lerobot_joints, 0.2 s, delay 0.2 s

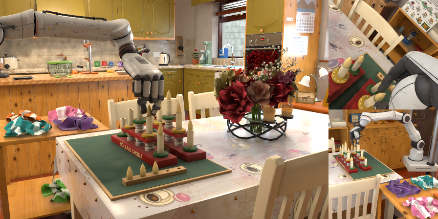R joints -24 32 62 -64 94 52, 732 173 950, -1 1 -100, 62 -78 -2, 8, tips 18 45 176, 26 86 178, 9 64 99, -14 59 88, -31 58 79. Torso joints 333. Camera 695 -864 1136, 8 98 -18, 100 -9 -1
{"j1.pos": -24.4, "j2.pos": 31.7, "j3.pos": 62.2, "j4.pos": -64.0, "j5.pos": 94.3, "j6.pos": 52.5, "grip.pos": 6, "thumb_x.pos": 18.2, "thumb_y.pos": 45.0, "thumb_z.pos": 176.0, "index_x.pos": 25.5, "index_y.pos": 86.0, "index_z.pos": 177.6, "middle_x.pos": 9.3, "middle_y.pos": 63.7, "middle_z.pos": 98.8, "ring_x.pos": -14.2, "ring_y.pos": 58.7, "ring_z.pos": 88.0, "little_x.pos": -30.6, "little_y.pos": 57.8, "little_z.pos": 79.4, "t1.pos": 333.2}

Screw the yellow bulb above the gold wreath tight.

{"j1.pos": -24.4, "j2.pos": 31.7, "j3.pos": 62.3, "j4.pos": -64.0, "j5.pos": 94.2, "j6.pos": 52.5, "grip.pos": 0, "thumb_x.pos": 10.3, "thumb_y.pos": 58.9, "thumb_z.pos": 175.6, "index_x.pos": 34.6, "index_y.pos": 72.8, "index_z.pos": 175.7, "middle_x.pos": 9.3, "middle_y.pos": 63.6, "middle_z.pos": 98.1, "ring_x.pos": -14.3, "ring_y.pos": 58.7, "ring_z.pos": 87.3, "little_x.pos": -30.4, "little_y.pos": 57.9, "little_z.pos": 79.0, "t1.pos": 333.2}
